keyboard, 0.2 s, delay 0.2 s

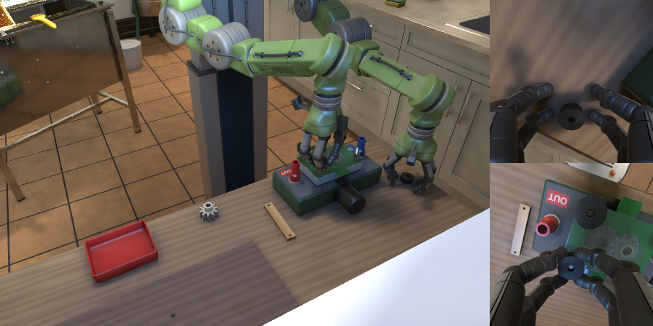R 160 555 714, 0 100 -1, 70 1 72, 7, tips 19 -12 145, 18 12 145, -18 12 145, -18 -12 146. L 403 672 765, 0 100 0, -87 0 50, 43, tips 18 30 147, 18 -30 146, -18 -30 147, -18 30 147. Base. Camera 1548, -2 61 79, 100 3 0

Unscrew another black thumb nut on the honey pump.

R> d1 q23 x7
